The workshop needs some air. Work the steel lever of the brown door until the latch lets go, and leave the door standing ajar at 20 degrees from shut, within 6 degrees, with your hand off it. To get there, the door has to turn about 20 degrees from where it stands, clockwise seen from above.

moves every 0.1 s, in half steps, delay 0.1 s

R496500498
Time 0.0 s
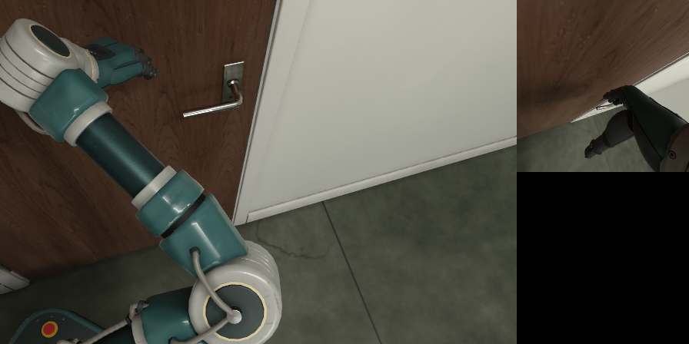C565 R456650346500600500543500590096t515488623i521606624m504606625r487607622l472604602e504628270

R505506498499506506500t500506501i500494501m500494500r500494500l500496502
R520516500501516516500t500511501i500489501m500488500r500488500l500491504
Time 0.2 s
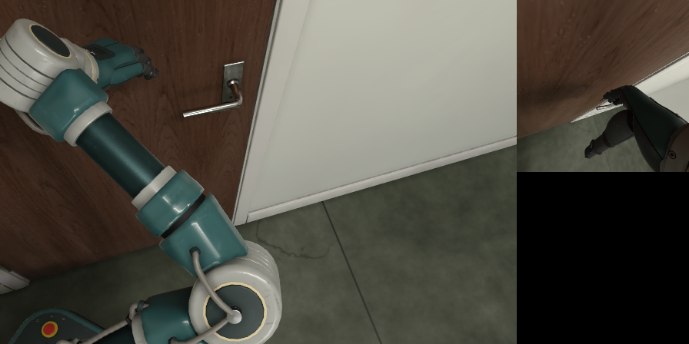C565 R456650346498600500544501590096t515489623i521604625m504605625r487605622l472603603e504629269

R533526500503524523500t500511501i500488501m500488500r500488500
R538532498501526527500t500512500i500488500m500488500r500488500
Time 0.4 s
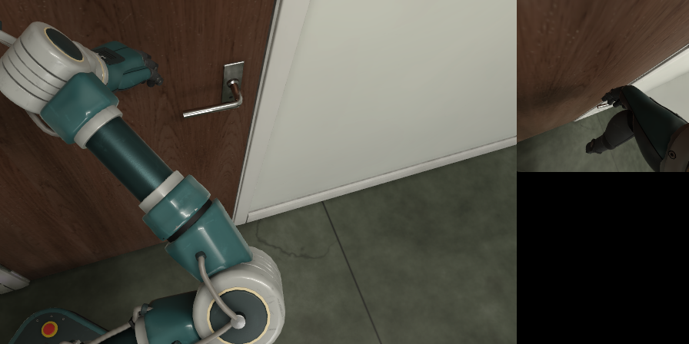C565 R458652346492600501549503587086t515496624i521596626m504598625r488598622l472598605e505630269

R538532500500528529500t500512500i500489500m500488500r500488500l501495503
R538532500502528529500t500512500i500489500m500488500r500488500l501490503
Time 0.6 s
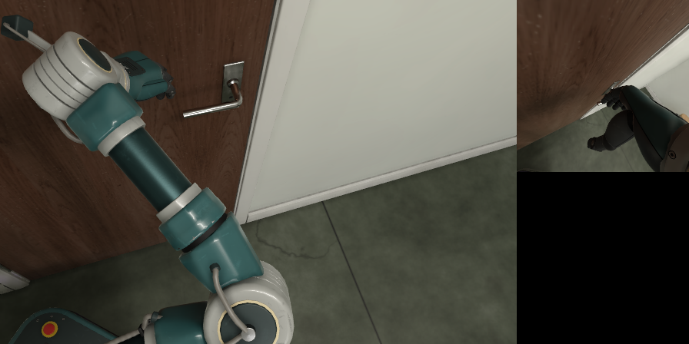C565 R463656346480598503559510580068t515505624i521587626m504589625r488589622l472595607e508635264

R538532500503528528500t500502500i500501500m500499500r500494500l500490503
R538532498501528527500t500511500i500495500m500498500r500495500l500491501
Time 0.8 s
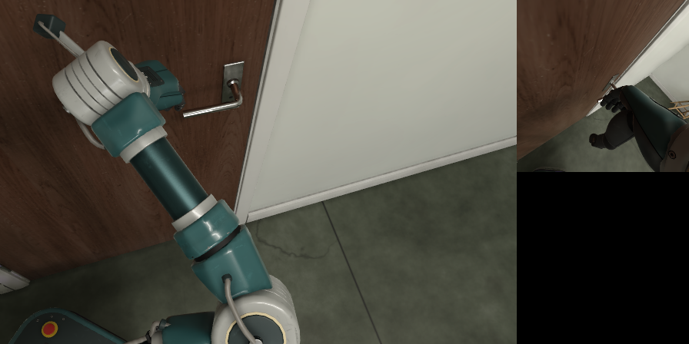C565 R466658346473596505563514576058t515510624i521583626m504583625r488583622l473589609e510637263

R538534500500528529500t500501500i500497500m500497500l500497500
R538534500502528529500t500503500m500495500r500497500l500496500
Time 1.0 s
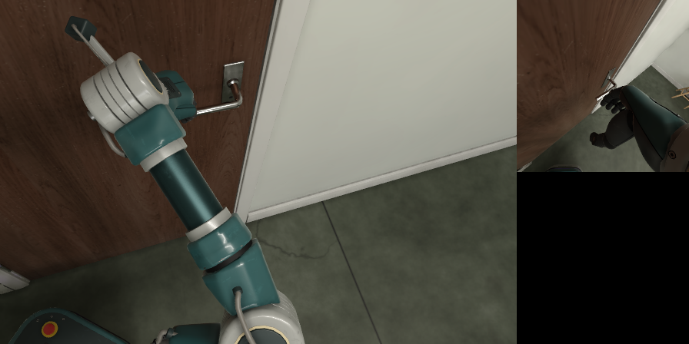C565 R470661346464593508569520569055t515514625i521583626m504584625r488581622l472583609e512641259

R536534499502528529500m500499500
R536532499501528527500t501513498i500493499m500498499
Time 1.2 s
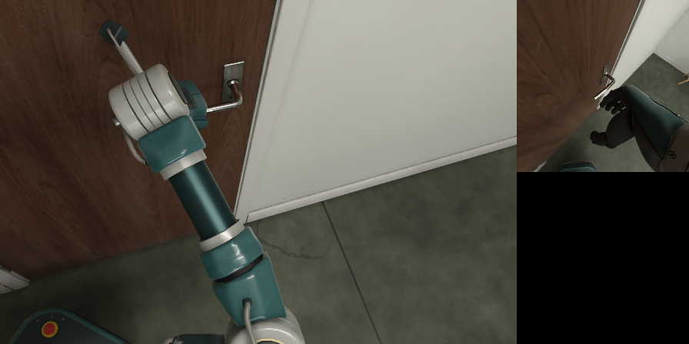C565 R474665346455589513573528563052t515513625i521580626m504581625r488579622l472582609e513644256

R535532501501528527500t500502500i500498500m500498500
R532532502502528529500t500507499i500495499m500496499
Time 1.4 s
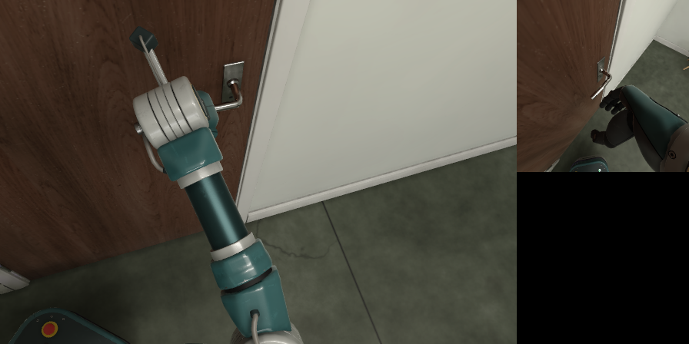C565 R477668347449584518576535555044t516520624i521577625m504580625r488579622l472581609e514647253

R532532502502528529500t499495500i500502500m500499500
R530530501501528527500t500496500
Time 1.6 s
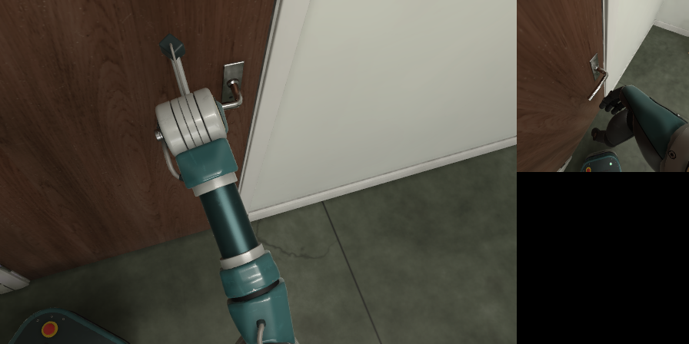C565 R480671347442578524577543548042t515520624i521576625m504578625r488579622l472581609e515650250

R530530501501528527500
R528530502502528529500
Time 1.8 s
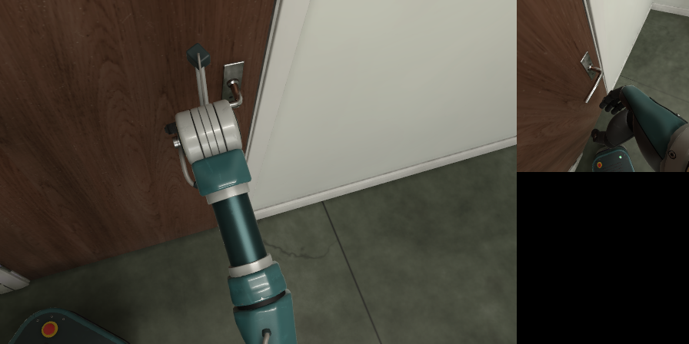C565 R484674348437572530576550541047t515517624i521578625m504578625r488579622l472581609e516653247

R526530501502528529500
R523528502500528529500
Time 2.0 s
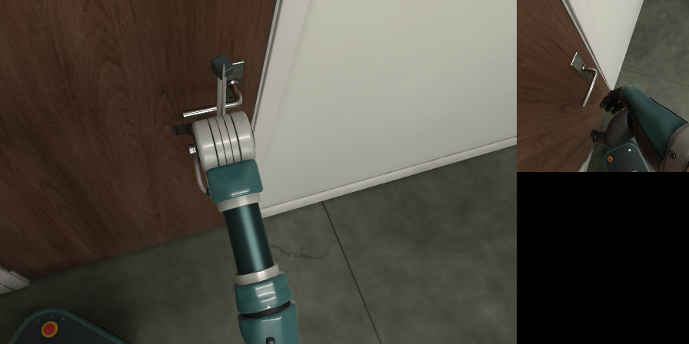C565 R487677348433564537574558533048t515516624i521578625m504578625r488579622l472581609e516655244

R523526504501528527500
R522526506501528527500
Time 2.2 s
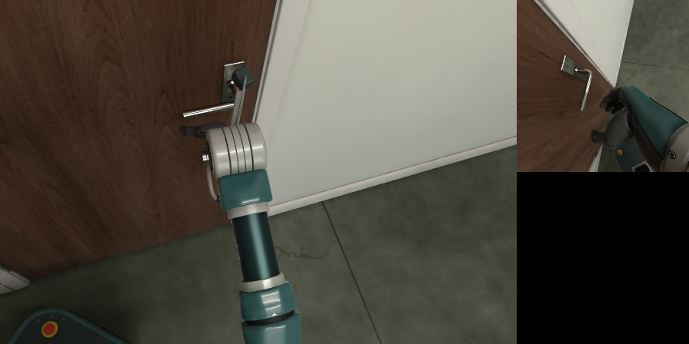C565 R489680349431558543571565526048t515516624i521578625m504578625r488579622l472581609e517657241

R518526504503528528500
R515524505502528529500
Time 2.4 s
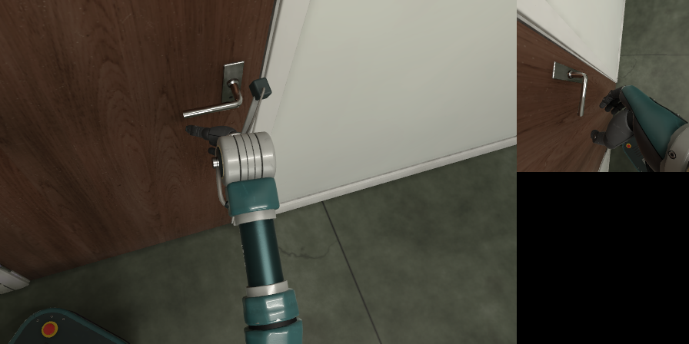C565 R492683350430549552565574519048t515516624i521578625m504578625r488579622l472581609e517660239

R513522506502528529500
R511522509500528529500e501504487
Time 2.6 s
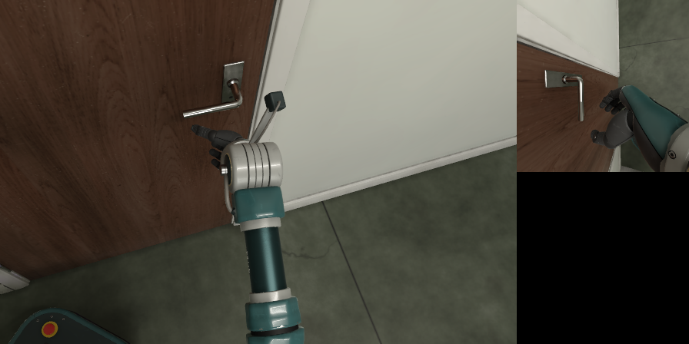C565 R494685351431541560558580513048t515516624i521578625m504578625r488579622l472581609e517661237

R509520509501528527500
R507516510501528527500
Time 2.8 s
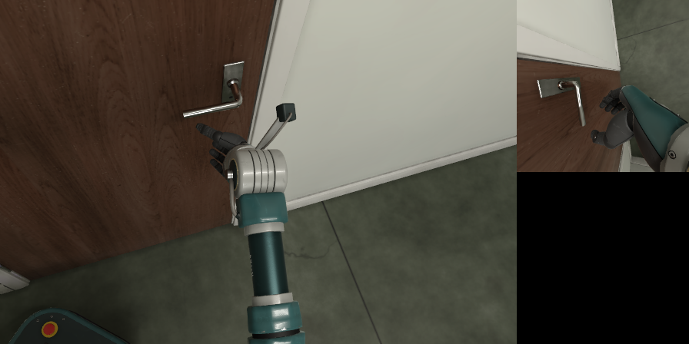C565 R495687352432536565553584509048t515516624i521578625m504578625r488579622l472581609e517661236

R502516510500528529500
R499516513502528529500
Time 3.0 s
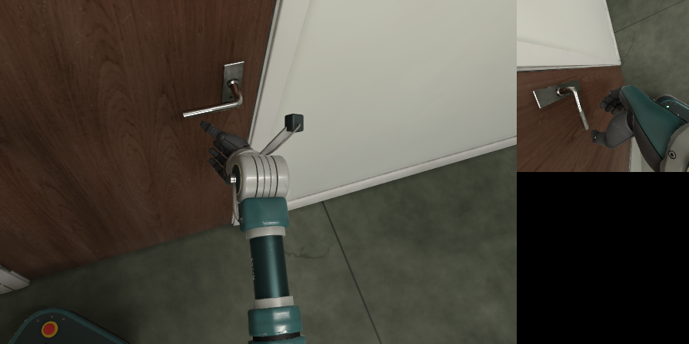C565 R496688353436529571545589504048t515516624i521578625m504578625r488579622l472581609e517662235

R496512514502528529500
R492510512501528527500
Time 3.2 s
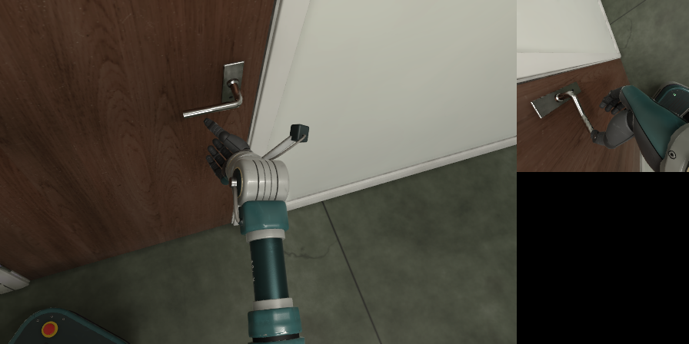C565 R496690355441522577535594501048t515516624i521578625m504578625r488579622l472581609e517663235

R490506513501526527500
R488506512502524525500
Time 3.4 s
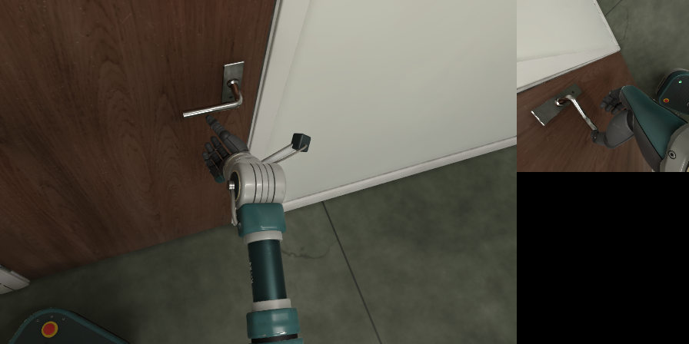C565 R496690357447516583526596498048t515516624i521578625m504578625r488579622l472581609e517664235

R491504511501518518500
hold
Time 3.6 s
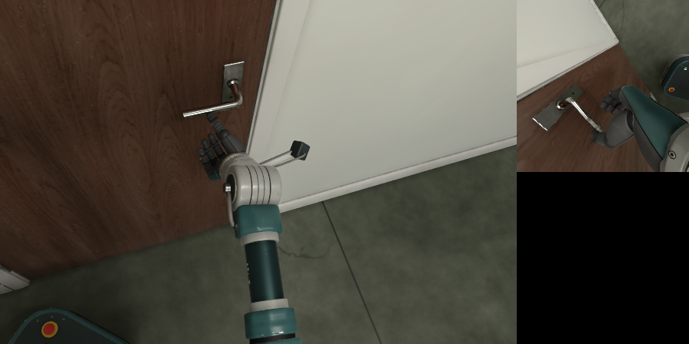C565 R495691358452511587517598497048t515516624i521578625m504578625r488579622l472581609e517664235

hold
hold
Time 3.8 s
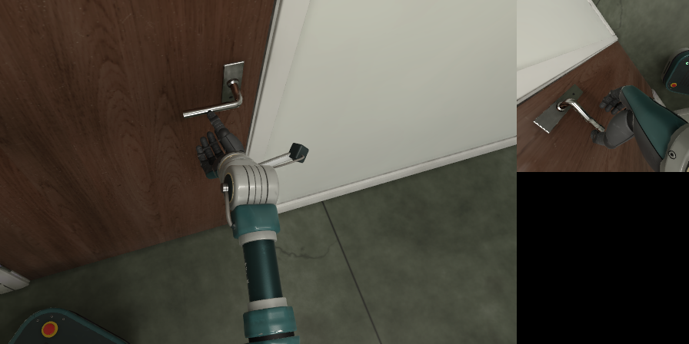C565 R495691359454511588516599496048t515516624i521578625m504578625r488579622l472581609e517664235

hold
R496498498
R495498498
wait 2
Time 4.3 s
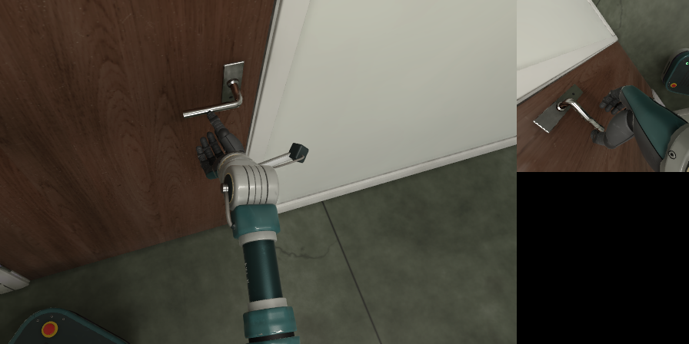C565 R495691359454511588516599496048t515516624i521578625m504578625r488579622l472581609e517664235

R496498498
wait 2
R488500512t500503500i500497500m500497500r500496500l500498500
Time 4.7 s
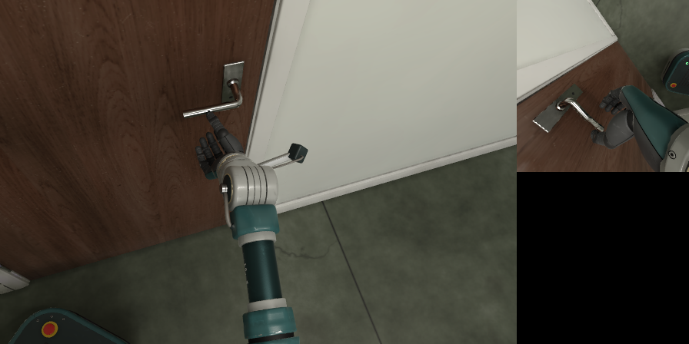C565 R495691359454511588516599496048t515516624i521578625m504578625r488579622l472581609e517664235

R479502528t500509500i500491500m500492500r500491500l500492500
R472504538t500512500i500488500m500489500r500488500l500489500
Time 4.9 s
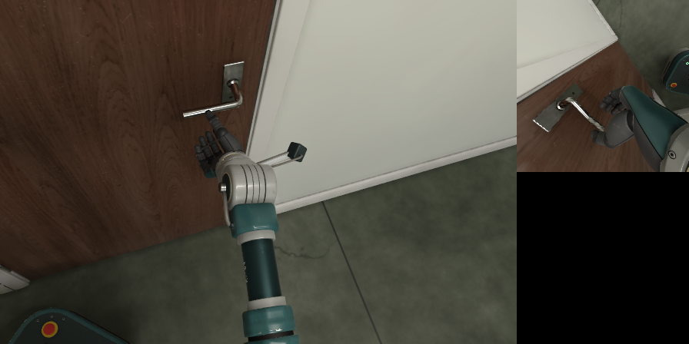C565 R494691360454511588516599496045t515517624i521576625m504577625r488577622l472579609e517665235

R471504539500498500500t500511500i500488500m500489500r500488500l500489500
R475504535t500509500i500488500m500489500r500487500l500488500
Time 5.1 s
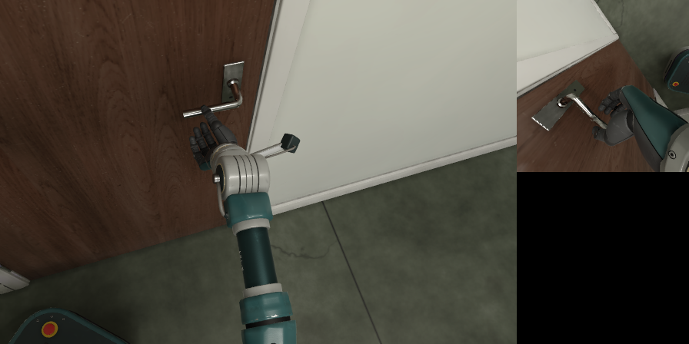C565 R491692364454511588516599496029t515525624i521568625m504569625r488569622l472571609e517665240

R478504529t500509500i500493500m500489500r500494500
R484502521t500508500i500501500m500496500r500494500l501494500
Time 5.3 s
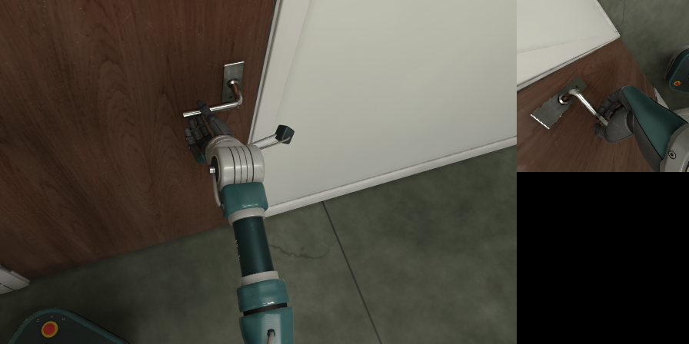C565 R489692368453511587516599496017t515530624i521562626m504563625r488561622l472564610e516666244

R488498517t500502500i500503500m500502500r500499500l501497500
R491496509t500501500i500501500m500501500r500498499
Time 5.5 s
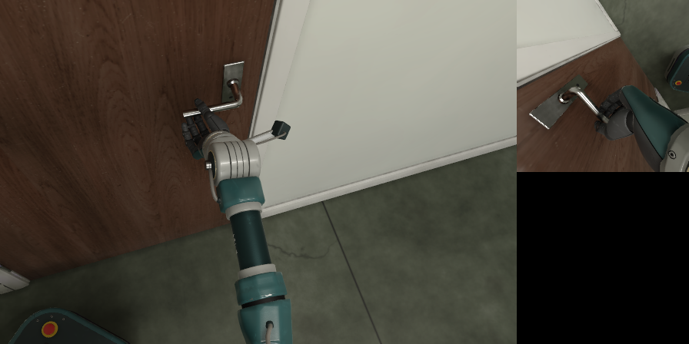C565 R488693370453511588516599496011t515535624i521563625m504561625r487561623l473561610e516666247

R493498506t500504499i500494499m500497500r500497499
R495502502502500495500t501514495i500489497m500493498r500496498
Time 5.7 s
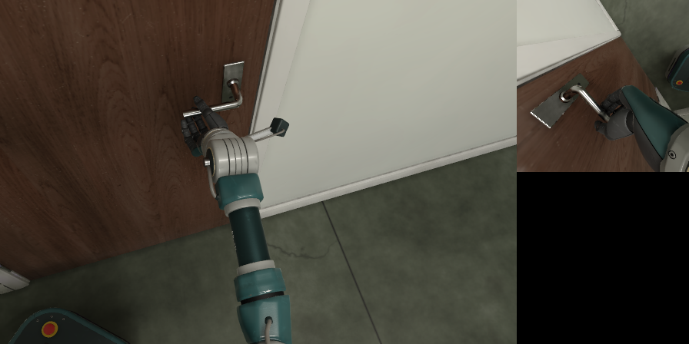C565 R488692371453511588516599496012t515535624i521562625m504562625r487561622l473560610e516666248

R496506500505500489500t502523490i499485495m500491497r501495498
R496514498506500481500
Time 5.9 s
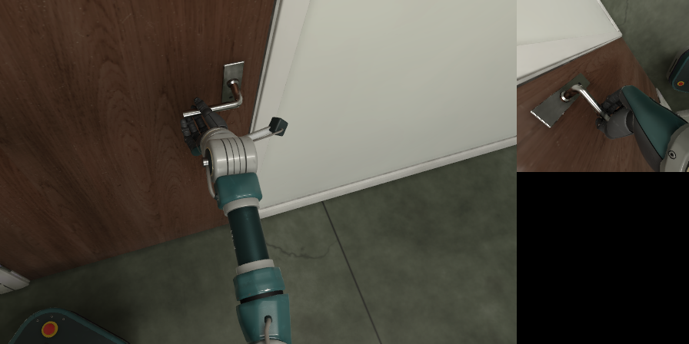C565 R487693371453511588518598498000t516542622i521555624m504557624r487559621l473560610e516666248

R499524497508500473500t501508497i500496499m500498500r500498500l500495500
R503530499511500466500i500496499r500499500
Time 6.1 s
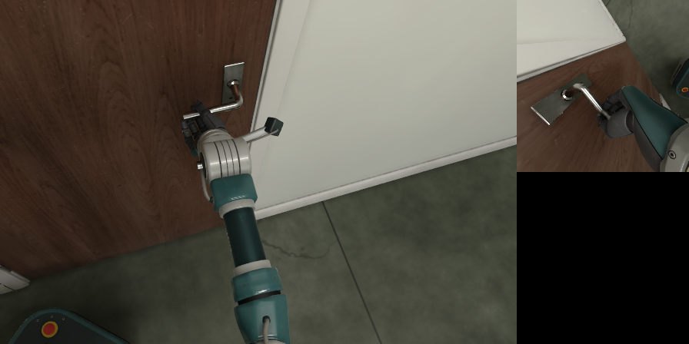C565 R487694371454512588525597500000t515545621i520554623m504553623r488558621l473560610e516666248

R505532498513502462500l500498499
R507534499513502462500t501506498r500499500l500497499
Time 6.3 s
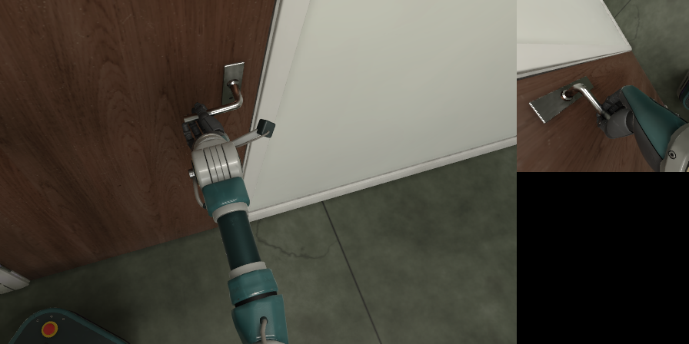C565 R488697372456514589540591505000t516543622i521553624m504553624r488557621l472557610e516667247

R511534501511500461500t500504499i500497499
R513532501511500461500t500503500i500498500l501499500
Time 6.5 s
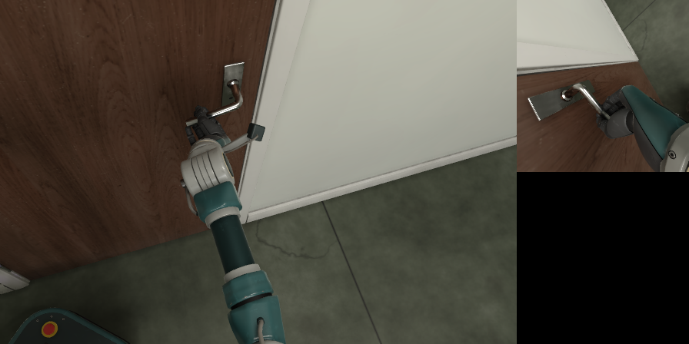C565 R488700372458515589549587508000t516543622i521553624m504553624r488557621l472557609e516668247

R513528501512502464500t500502499i500499500m500501500l501499500e499514497
R513522501510502469500t500502499i499500500m500501501
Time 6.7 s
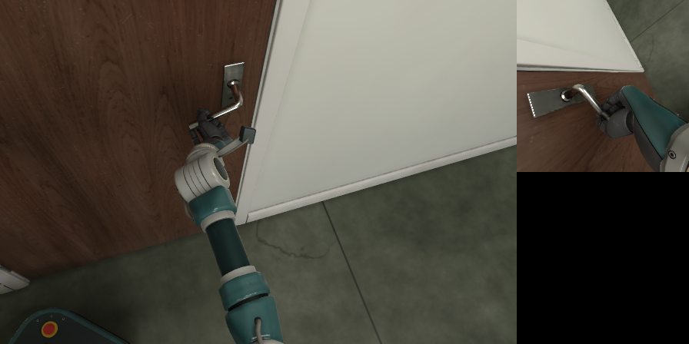C565 R490703372460517590560579512000t515541623i521553624m504553624r488557621l472556609e516669247

R512516499507502475500t500501500i500501500
R509514491505502485500t500501500i500502501m500501501
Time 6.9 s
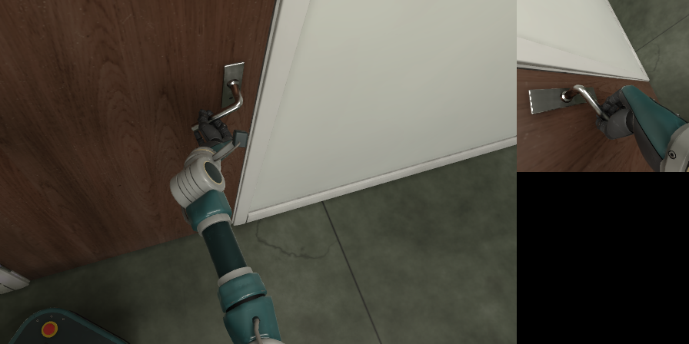C565 R491704373462518591568572514000t515539623i520553624m504554624r488557621l472555609e516670247

R508508482503504493500t500498502i501504502m500503501r500501500l500504500
R509506467502506496500i500503501
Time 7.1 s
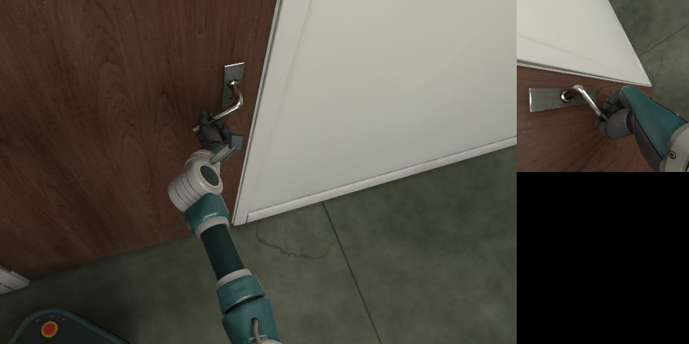C565 R492705372463518591571569515003t516536624i521554625m504555625r488557621l472555609e515671247

R511504452498508499500
R509498436496510509500t498504499
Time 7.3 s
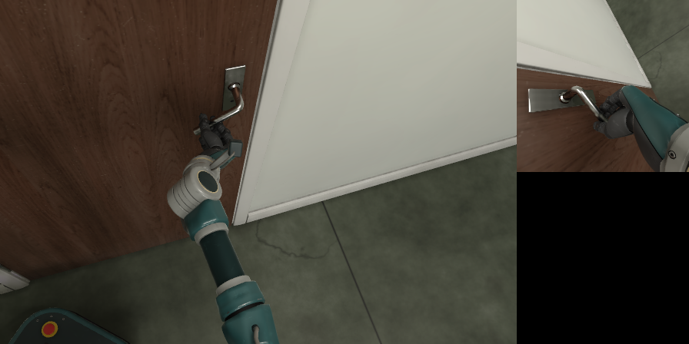C565 R493705369465518592572568514010t516532626i521556625m504557625r488557621l472559609e516672245

R505492426494514519500t498506498
R502492437495510520500t498507498
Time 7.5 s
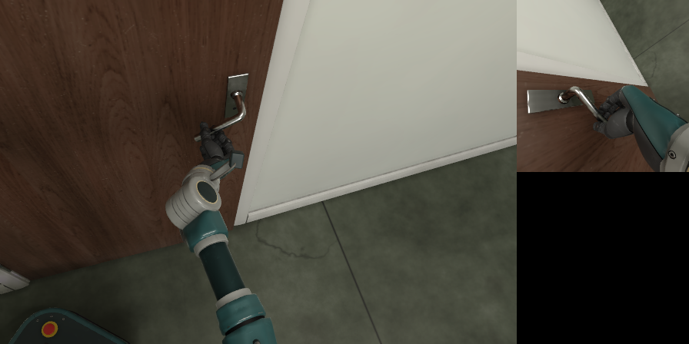C565 R494705363468518593570571510011t516531626i521557625m504557625r488557621l472559609e516671240

Rt499508497
Rt499507498
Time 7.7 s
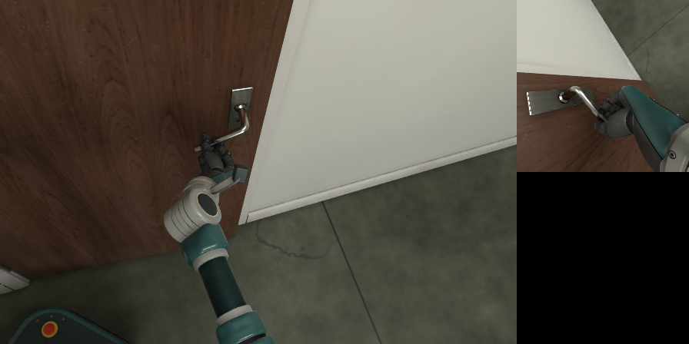C565 R494704357470517594565576507008t515534625i521557625m504557625r488557621l472559609e516670234

R500502500t500506498
hold
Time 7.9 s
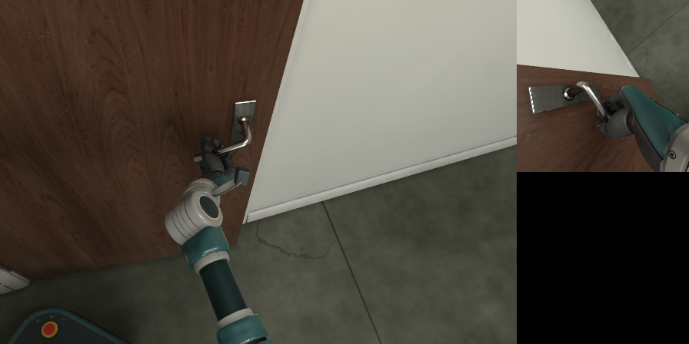C565 R494704357470517594565576507005t514537624i521557625m504557625r488557621l472559609e516669233

R499498497500502500500
hold
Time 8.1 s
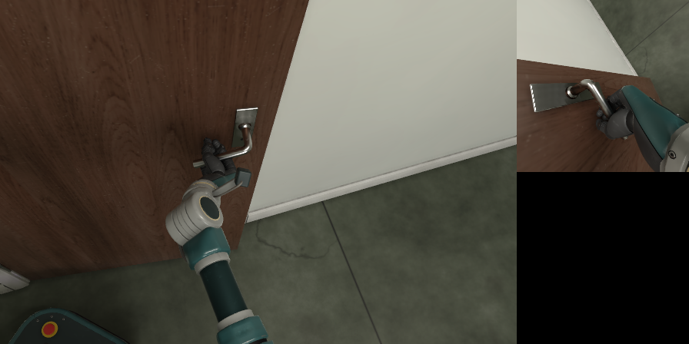C565 R494704356470518594565576507003t514539623i521556625m504557625r488557621l472559609e516669232

hold
Rt501501500i501501501
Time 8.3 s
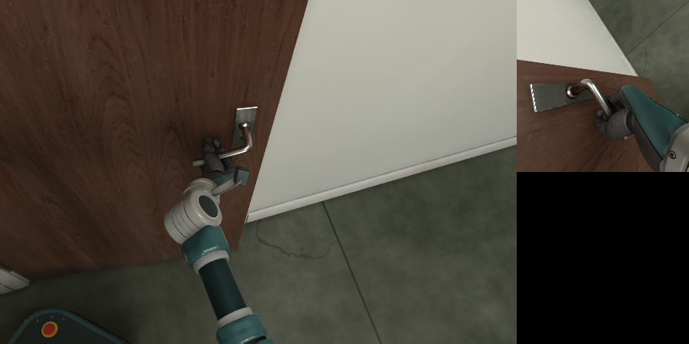C565 R494704357471518594565576506003t514539623i521556625m504557625r488557621l472559609e516669233

hold
R496498498500500500500t501500501
R498498495498500504500
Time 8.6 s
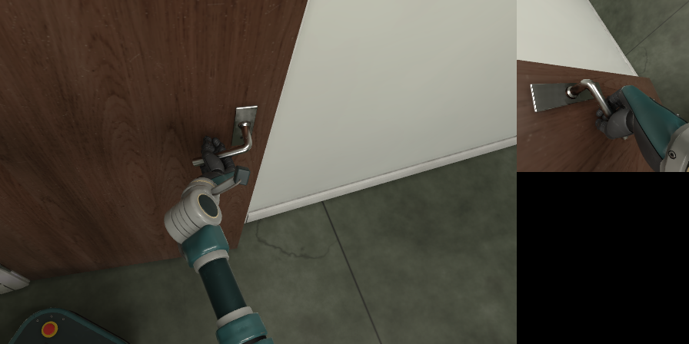C565 R494704357470518594565576506004t515538624i521557626m504557625r488557621l472559609e516669233

R499498488498500508500
R498494479499502513500t500501500
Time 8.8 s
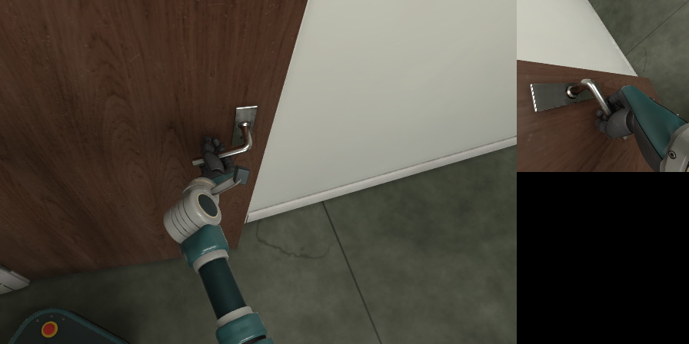C565 R494704356470518594564577505005t515537625i522557626m504557625r488557621l472559609e516669232

R498490471497504516500
R496488465498504519500i499500499
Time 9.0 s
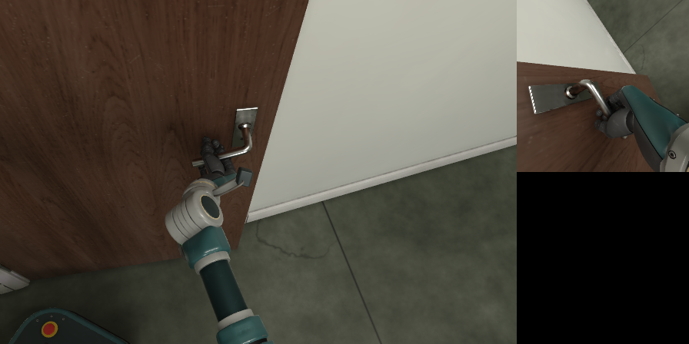C565 R494704355470518594561579504006t515536625i522557626m504557625r488557621l472559609e516669231

R497488463498504519500
R495486463498506519500t499502499
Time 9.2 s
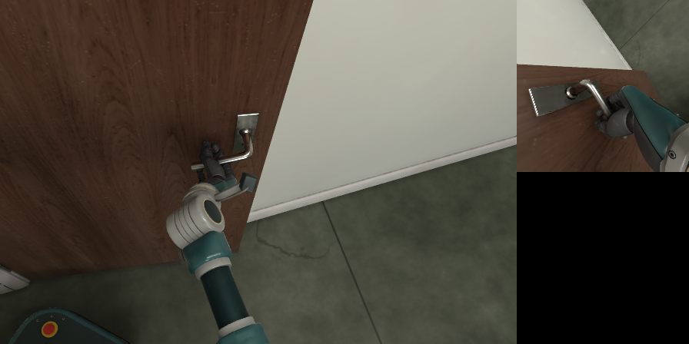C565 R494702352471517594556583502006t515536625i521557626m504557625r488557621l472559609e516667228

R495486463495506520500
R495486458497506521500
